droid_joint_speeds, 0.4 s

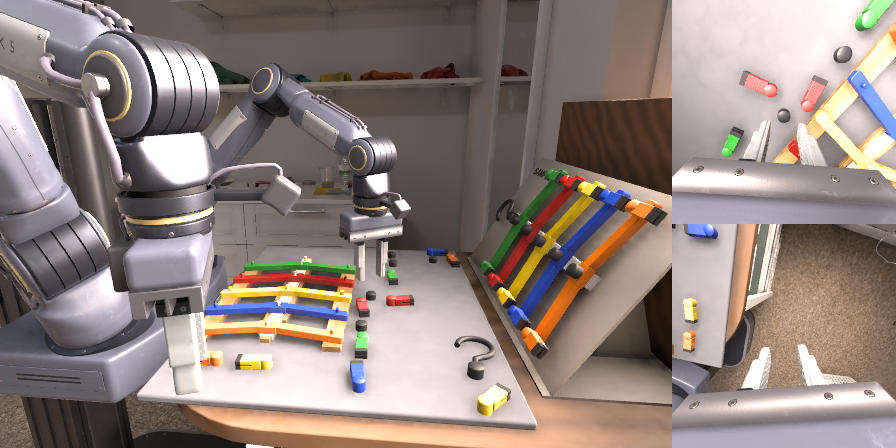R joints 33 7 10 94 -21 72 -37, 381 -429 984, 0 0 -100, 34 -94 0, 34. L joints -20 49 10 77 -27 67 -19, 520 12 888, -1 0 -100, -86 -51 0, 34. Torso joints 447. Base. Camera 544 -708 1190, -12 95 -27, 99 12 -2

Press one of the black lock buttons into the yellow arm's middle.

[0.00, 0.00, 0.00, 0.00, 0.00, 0.00, 0.00, 0.69, 0.01, 0.02, 0.00, 0.00, -0.01, -0.02, -0.02, 0.69, 0.000, 0.000, 0.000, 0.000]
